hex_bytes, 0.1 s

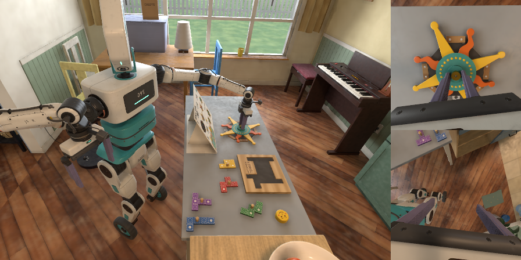R -340 597 497, 0 100 0, -49 0 -87, 128. L 355 871 1152, 0 100 1, 16 1 -99, 34. Base. Camera 917, 2 62 78, 100 -3 0

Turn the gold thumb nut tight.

8008008008008008000008008008007F980753DBC5800800800
